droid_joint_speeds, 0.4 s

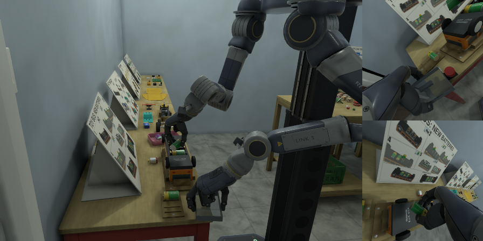R joints -27 25 -34 84 -22 -115 85, 388 7 146, -13 -9 -99, 78 -63 -4, 21, tips 15 28 125, 24 64 125, 6 63 125, -10 42 56, -22 41 51. L joints -55 -44 35 107 14 -35 17, 324 243 46, 0 0 -100, -98 18 0, 68, tips 15 -6 124, 23 -89 125, 7 -89 126, -10 -43 56, -22 -42 51. Torso joints 720. Base. Camera 496 844 530, -13 -93 -34, -99 13 2

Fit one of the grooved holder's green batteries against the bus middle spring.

[-1.06, -0.07, 1.57, -0.07, -0.69, 0.00, -0.11, 0.94, -0.005, 0.001, 0.001, 0.000, 0.000, 0.000, 0.000, 0.000, 0.000, 0.000, 0.000, 0.000, -0.002, 0.005, -0.002, 0.00, 0.00, 0.01, 0.01, 0.00, -0.01, 0.00, 0.45, 0.000, 0.000, 0.000, 0.000, 0.000, 0.000, 0.000, 0.000, 0.000, 0.000, 0.000, 0.000, 0.000, 0.000, 0.000, -0.003, 0.000, 0.000, 0.000]
